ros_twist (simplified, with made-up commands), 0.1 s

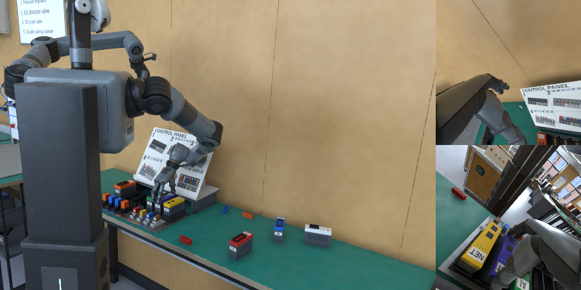R 432 -188 86, -1 2 -100, -83 56 2, 96, tips 16 -11 122, 29 103 124, 6 102 125, -14 43 56. L 604 -51 552, 0 0 -100, -100 0 0, 96, tips 17 13 122, 29 -106 123, 6 -107 125, -18 -107 121. Base. Camera -993 -453 694, 97 2 -24, 4 -100 4

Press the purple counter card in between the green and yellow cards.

right_twist: {linear: {x: 0.003, y: -0.008, z: -0.012}, angular: {x: 0.00, y: 0.00, z: 0.00}}
right_gripper: {position: 0.082}
right_thumb: {thumb_x: 0.000, thumb_y: 0.000, thumb_z: 0.000}
right_index: {index_x: 0.000, index_y: 0.000, index_z: 0.000}
right_middle: {middle_x: 0.000, middle_y: 0.000, middle_z: 0.000}
right_ring: {ring_x: 0.000, ring_y: 0.000, ring_z: 0.000}
left_twist: {linear: {x: 0.000, y: 0.000, z: 0.000}, angular: {x: 0.00, y: 0.00, z: 0.00}}
left_gripper: {position: 0.096}
left_thumb: {thumb_x: 0.000, thumb_y: 0.000, thumb_z: 0.000}
left_index: {index_x: 0.000, index_y: 0.000, index_z: 0.000}
left_middle: {middle_x: 0.000, middle_y: 0.000, middle_z: 0.000}
left_ring: {ring_x: 0.000, ring_y: 0.000, ring_z: 0.000}
cmd_vel: {linear: {x: 0.000, y: 0.000}, angular: {z: 0.00}}
